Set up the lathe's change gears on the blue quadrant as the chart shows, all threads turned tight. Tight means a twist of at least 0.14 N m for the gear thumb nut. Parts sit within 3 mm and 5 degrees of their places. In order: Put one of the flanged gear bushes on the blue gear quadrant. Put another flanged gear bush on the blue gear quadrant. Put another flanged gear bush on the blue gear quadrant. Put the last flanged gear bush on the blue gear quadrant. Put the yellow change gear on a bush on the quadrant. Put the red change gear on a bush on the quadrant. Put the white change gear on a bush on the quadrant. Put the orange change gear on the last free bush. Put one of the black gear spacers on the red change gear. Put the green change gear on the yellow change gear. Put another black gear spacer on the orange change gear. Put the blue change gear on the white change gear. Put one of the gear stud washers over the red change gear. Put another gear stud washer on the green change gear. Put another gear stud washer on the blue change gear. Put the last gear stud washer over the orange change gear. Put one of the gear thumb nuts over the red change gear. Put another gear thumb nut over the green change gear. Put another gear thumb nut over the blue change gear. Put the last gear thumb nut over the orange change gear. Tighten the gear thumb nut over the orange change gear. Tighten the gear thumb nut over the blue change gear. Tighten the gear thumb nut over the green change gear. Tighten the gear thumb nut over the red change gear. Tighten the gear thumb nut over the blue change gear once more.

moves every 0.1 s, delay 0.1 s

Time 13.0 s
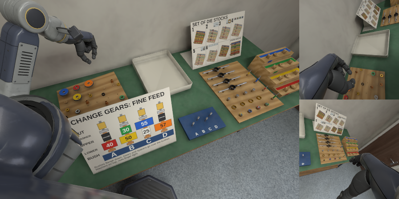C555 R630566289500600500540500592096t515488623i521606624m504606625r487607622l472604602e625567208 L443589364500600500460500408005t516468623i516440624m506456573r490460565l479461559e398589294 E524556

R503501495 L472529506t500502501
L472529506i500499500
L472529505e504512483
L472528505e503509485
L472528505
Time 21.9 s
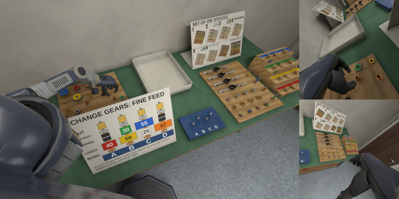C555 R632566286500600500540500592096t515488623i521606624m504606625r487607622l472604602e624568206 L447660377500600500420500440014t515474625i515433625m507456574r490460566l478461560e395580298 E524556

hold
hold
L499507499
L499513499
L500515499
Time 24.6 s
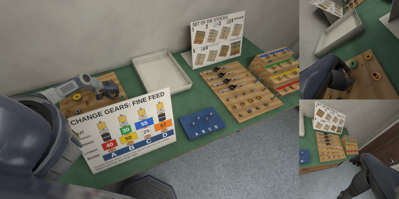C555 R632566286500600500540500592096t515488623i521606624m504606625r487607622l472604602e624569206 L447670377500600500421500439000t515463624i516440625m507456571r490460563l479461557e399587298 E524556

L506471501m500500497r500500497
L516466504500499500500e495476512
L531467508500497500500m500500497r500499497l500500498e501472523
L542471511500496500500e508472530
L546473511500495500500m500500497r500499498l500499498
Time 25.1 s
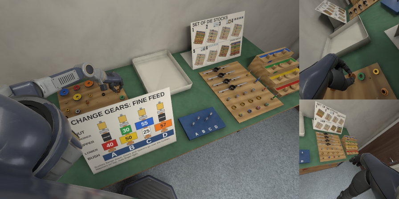C555 R632566286500600500540500592096t515488623i521606624m504606625r487607622l472604602e625569206 L457655380500600500422500437000t515463624i516440625m507456566r490459559l479461553e397576303 E524556

L547474510500495500500
L548476508500495499500i502514495m500499498r499499498l500499499
L548477507500494499500e525473532
L549478506500494500500e529475531
L550480504501494500500m500500499r500498499l500499499e532480528
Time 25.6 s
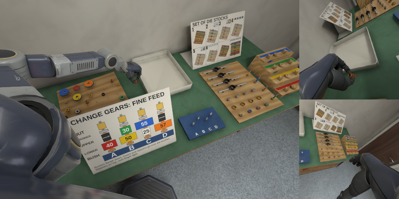C555 R632566286500600500540500592096t515488623i521606624m504606625r487607622l472604602e624569205 L483642385500600500429500430000t515463624i516440625m507455564r490458556l479459552e407562320 E524556

L551481502501493500500
L551482500500492500500
L551483498500492499500
L550486495500491499500e540495518
L551488491500491500500e543497516
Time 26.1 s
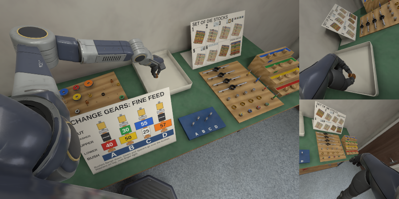C555 R632566285500600500540500592096t515488623i521606624m504606625r487607622l472604602e624568205 L511632386500600500439500421000t515463624i516440625m507455563r490457556l478459551e425555333 E524556

L551491486500491500500e544500513
L550495481500490500500e545503510
L546499475501489500500e546505507
L543503470501489500500e546505504
L538508464500489499500e544507501
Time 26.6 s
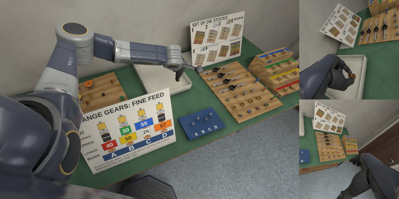C555 R632567285500600500540500592096t515488623i521606624m504606625r487607622l472604602e624569205 L538631376500600500455500411000t515463624i516440625m507455563r490457556l478459551e449556340 E524556

L531513460500489499500e541512498
L524517456500489500500e539515495
L518521454500490500500e536516493
L512524453500491500500e532519491
L508526453500491500500e528520490
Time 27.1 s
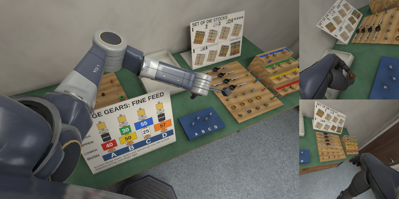C555 R632566285500600500540500592096t515488623i521606624m504606625r487607622l472604602e624569205 L553639354500600500473500404000t515463624i516440625m507455563r490457556l478459551e470561339 E524556

L505524457500493500500e526519489
L502521464500494500500e519517490
L499517473500495500500e515514491
L498512481500497500500e511510493
L498507488
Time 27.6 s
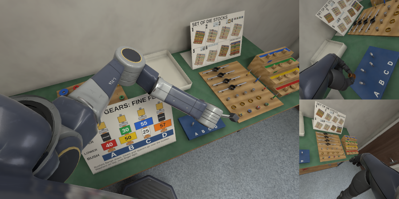C555 R632566286500600500540500592096t515488623i521606624m504606625r487607622l472604602e624569206 L556651335500600500485500401000t515463624i516440625m507455563r490457556l478459551e482571334 E524556

hold
hold
L499499500
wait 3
L498499500
hold
hold
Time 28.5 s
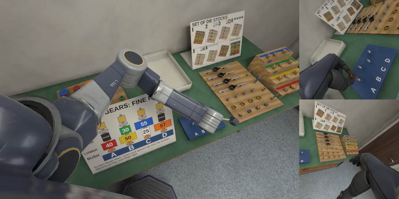C555 R632566286500600500540500592096t515488623i521606624m504606625r487607622l472604602e624569206 L556652333500600500485500401000t515463624i516440625m507455563r490457556l478459551e483572333 E524556

hold
L499505497
L499511495
L499513496
L499511499
L499508500
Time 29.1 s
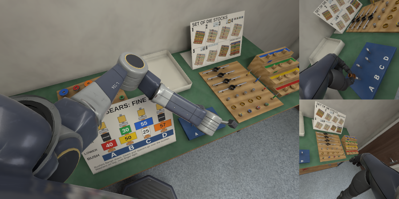C555 R632566286500600500540500592096t515488623i521606624m504606625r487607622l472604602e624569206 L556656332500600500485500401000t515463624i516440625m507455563r490457556l478459551e484575332 E524556

L498506499
L498507499
L499509499e503502498
L499509499
L499509499
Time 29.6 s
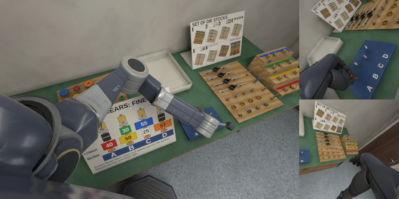C555 R632566286500600500540500592096t515488623i521606624m504606625r487607622l472604602e624569206 L556661332500600500485500401000t515463624i516440625m507455563r490457556l478459551e485577330 E524556

L498510499
L499510499
L499509500
L499509500
L499507499
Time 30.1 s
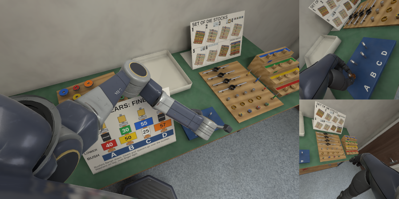C555 R632566286500600500540500592096t515488623i521606624m504606625r487607622l472604602e624569206 L556666332500600500485500401000t515463624i516440625m507455563r490457556l478459551e486580329 E524556

L499504499
hold
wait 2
Lt501494498i501507498
Lt500501500i500501500
Lt500502500i500499500
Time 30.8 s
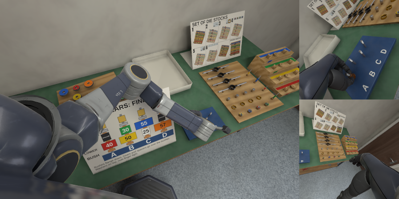C555 R632566286500600500540500592096t515488623i521606624m504606625r487607622l472604602e624569206 L556669332500600500485500401000t515463624i516440625m507455563r490457556l478459551e486581328 E524556

Lt500502500i500497500
Lt500503500i500496500
hold
Lt501504500i499500500m500500502r500501502l500501501
Li500501500m500501507r500502506l501502505
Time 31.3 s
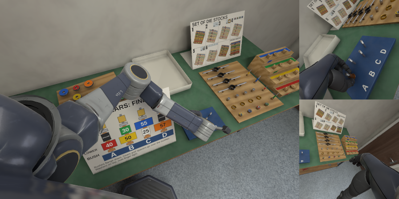C555 R632566286500600500540500592096t515488623i521606624m504606625r487607622l472604602e624569206 L556669331500600500485500401007t514467624i515436625m507455563r490457556l478459551e486581328 E524556

L498496500i500501500m500501505r500501504l500501504
L498490500t500501500m500502505r500503504l501502503
L499480501m499502504r500502504l500501504e499487506
L499470501e498482508
L500463508500501500500m500500502l500499503e495479510
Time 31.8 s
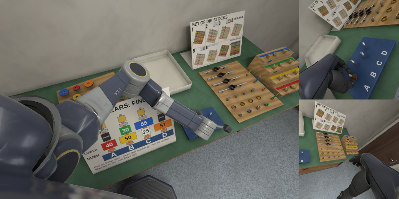C555 R632566286500600500540500592096t515488623i521606624m504606625r487607622l472604602e624569206 L556664332500600500485500401008t515470624i515436626m507458570r490460562l479462556e485579330 E524556

L501459520500503500500m500499502r500500502e490476512
L501458530500505500500l501500501e486474513
L498461536500506500500e480475513
L494465539500507500500m500499501r500499501e476476512
L489467540500507500500m500499501e474479510
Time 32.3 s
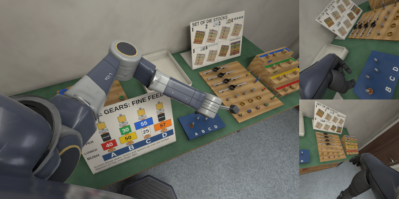C555 R632566286500600500540500592096t515488623i521606624m504606625r487607622l472604602e624569206 L556643344500600500479500402008t515470624i515436626m506457573r490460565l479461559e478566336 E524556

L483470539500508500500e468480509
L476474538500509499500e465483507
L469479537500509499500e459486505
L463484534500509500500e455489502
L457489528500509500500e453491499
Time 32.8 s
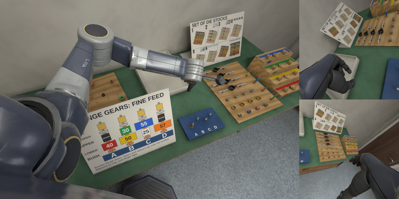C555 R632567286500600500540500592096t515488623i521606624m504606625r487607622l472604602e623569205 L546629365500600500464500407009t515470624i515436626m506457574r490460566l479461560e460556340 E524556

L453493523500508500500e453491496
L450499518500508500500e452495492
L448501514500507500500e453497489
L447504510500506500500e454498486
Re501500501 L447508507499506499500e458498483
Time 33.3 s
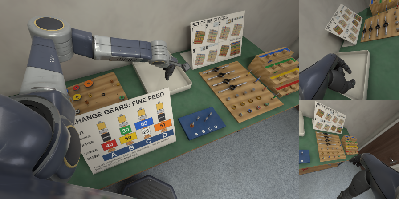C555 R632566285500600500540500592096t515488623i521606624m504606625r487607622l472604602e624569205 L521626377500600501450500414009t515470624i515436626m506457574r490460566l479461560e433551337 E524556

L448510504499506500500e459498480
L448510502500506500500e462498478
L448512500500505500500e467499478
L448513498500505500500e470499477
L449514497500505500500e473500477
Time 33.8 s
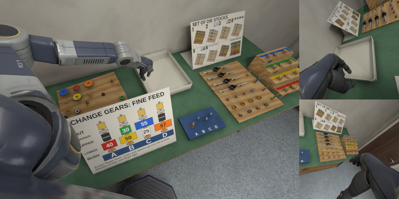C555 R632566285500600500540500592096t515488623i521606624m504606625r487607622l472604602e624568205 L493631380500600500441500420009t515470624i515436626m506457574r490460566l479461560e412550325 E524556

L449515496500504500500e475501476
L449516495500504500500e475508475
L449516494500504500500
L450516494500504500500
L451516493500505500500
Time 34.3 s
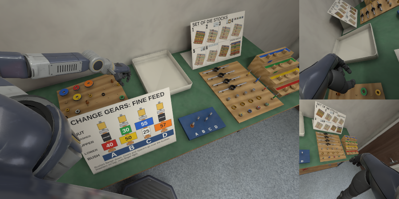C555 R632566286500600500540500592096t515488623i521606624m504606625r487607622l472604602e624569205 L465640378500600500435501424009t515470624i515436626m506457574r490460566l479461560e397553310 E524556

L450517492500505501500
L450518492500504501500e489526469
L451518492500504500500e493524472
L451518492500505500500
L451518492500504501500
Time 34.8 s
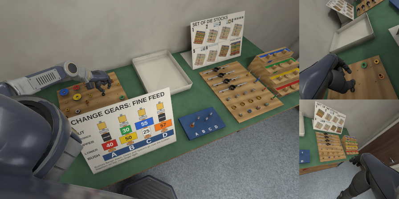C555 R632566286500600500540500592096t515488623i521606624m504606625r487607622l472604602e624569206 L438649374501600500429501429009t515470624i515436626m506457574r490460566l479461560e389569292 E524556

L451519492500504501500
L455517492500504501500e503515492
L462514493500503500500e503510497
L471511495500503500500e503507500
L480508497
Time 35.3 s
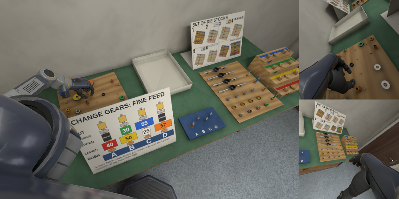C555 R632566286500600500540500592096t515488623i521606624m504606625r487607622l472604602e625569206 L414659370501600500424501435009t515470624i515436626m506457574r490460566l479461560e390579285 E524556

L488504498
hold
hold
hold
hold
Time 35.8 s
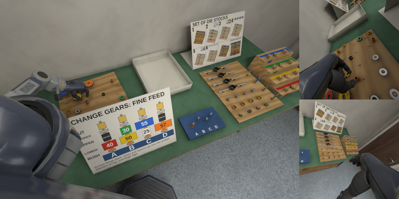C555 R632566286500600500540500592096t515488623i521606624m504606625r487607622l472604602e625568206 L408661370500600500423500436009t515470624i515436626m506457574r490460566l479461560e391581285 E524556

hold
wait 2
L501506499500501500500t500504500i500496500
L500513499
L500516500
L500515500
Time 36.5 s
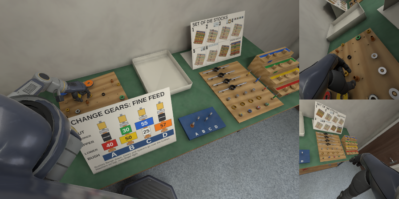C555 R632566286500600500540500592096t515488623i521606624m504606625r487607622l472604602e625568206 L408665370500600500423500437014t515473624i515433625m506456574r490460566l479461560e392583286 E524556

L500513499
L500511499
L500508499
L500505499
hold
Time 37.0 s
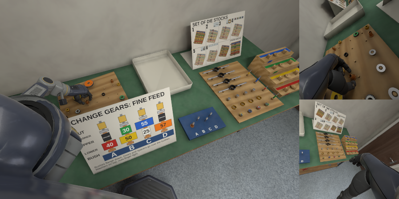C555 R632566286500600500540500592096t515488623i521606624m504606625r487607622l472604602e625568206 L408671370500600500423500437014t515474624i515433626m506456574r490460566l479461560e395587288 E524556

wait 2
Lt500494500i500505500
hold
Lt500495500i500506500
Lt500496500i500506500
Lt500496500i500506500
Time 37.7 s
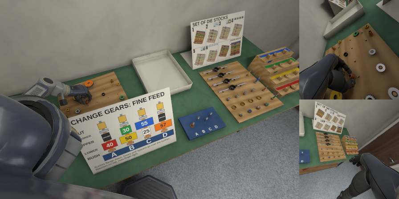C555 R632566286500600500540500592096t515488623i521606624m504606625r487607622l472604602e625568206 L408672370500600500423500437007t515468624i516438626m506457574r490460566l479461560e395587288 E524556

Lt500496500i501506500
Lt500498499i501503499
Lt500493498i501508497m500500499r500500498l500500499
Lt501487496i502513495m500500497r500500497l500500497
Lt501485495i502514495r500500497l501500497
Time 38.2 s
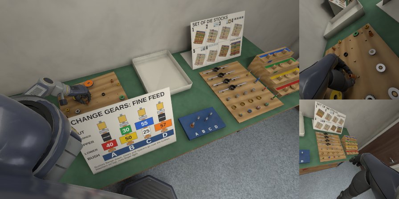C555 R632566286500600500540500592096t515488623i521606624m504606625r487607622l472604602e625568206 L408672370500600500423500437002t515466624i516442626m506456574r490460566l479461559e395587288 E524556

L500496499t502485495i502514495m500500497r500500497
L500489499m500500497r500500497l501499497e495492499
L502481500m500500497r500500497e493488498
L508473502500501500500m500500497r500500497l500500498e492484498
L520471507m500500497r500499497l500500498e493483503
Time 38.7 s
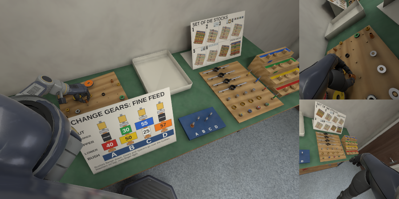C555 R632566286500600500540500592096t515488623i521606624m504606625r487607622l472604602e625568206 L408667370500600500423500437001t515465624i516443626m506456569r490460561l479460555e393584287 E524556

L535475513500502500500e497485511
L546480517m500500497r500499498l500499498e501487518
L549482518500502500500e504488522
L549484516m500500497r499499498l500499499e506488524
L550485515e508488525
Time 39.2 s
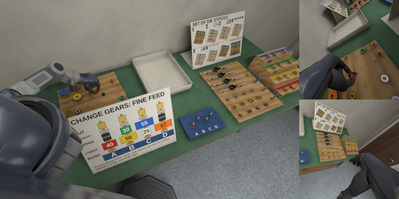C555 R632566286500600500540500592096t515488623i521606624m504606625r487607622l472604602e625568206 L427655378500600500421500439001t515465624i516443626m507456565r491459557l479460552e392576293 E524556

L550485514e511488527
L550486514e514487530
L551487513501499500500
L552487512
L552486510501498499500e521484531
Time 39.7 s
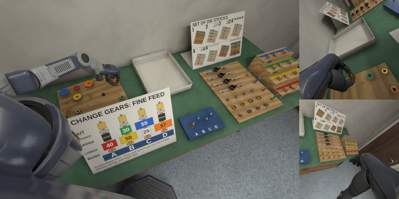C555 R632566286500600500540500592096t515488623i521606624m504606625r487607622l472604602e624569205 L455648386500600500421500439001t515465624i516443626m507456563r490458556l478459551e398569309 E524556

L551487509500497499500
L551487508500497500500
L552487506500497500500
L553488504501496500500e536478529
L553488502501495500500e539474527
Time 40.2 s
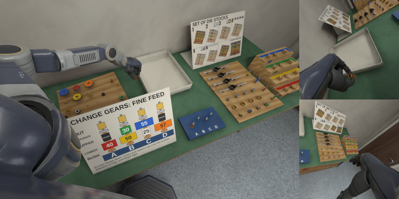C555 R632566286500600500540500592096t515488623i521606624m504606625r487607622l472604602e624568205 L483641391500600500424500435001t515465624i516443626m507456563r490458556l478459551e412560325 E524556

L553488500500494500500e542478525
L553490498500493500500e546480521
L553490495501493499500e547480517
L552491490501492499500
L551493485500491500500
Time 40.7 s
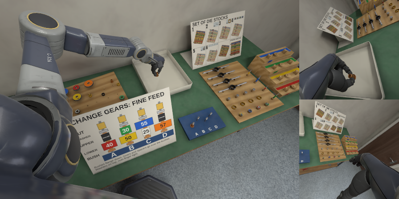C555 R632566285500600500540500592096t515488623i521606624m504606625r487607622l472604602e624568205 L513635391500600500431500428001t515465624i516443626m507456563r490458556l478459551e435547337 E524556

L550496481500490500500e547495507
L548499477500490499500e546498504
L545501472500490499500t503486496m500499500r500499500l500499500e542501501
L541505466500490500500e541506499
L537508462500490500500e540508497
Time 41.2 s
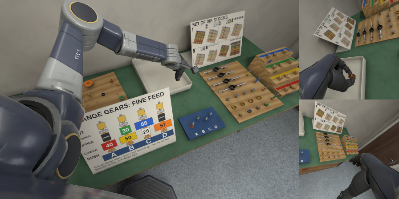C555 R632566285500600500540500592096t515488623i521606624m504606625r487607622l472604602e624569205 L540634381500600500445500417001t515465624i516443626m507456563r490458556l478459551e458544340 E524556

L532512458500491500500e538510495
L527515456500493499500e534513494
L522519455500494499500e534515492
L518522454500495500500
L514522457
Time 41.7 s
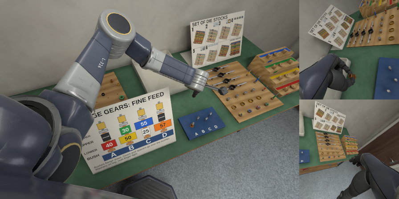C555 R632566285500600500540500592096t515488623i521606624m504606625r487607622l472604602e624568205 L557641359500600500458500409001t516465624i516443626m507455563r490457556l478458551e478549337 E524556

L511519465500499500500
L507516473
L503512481
L501507489e507504496
L500502495
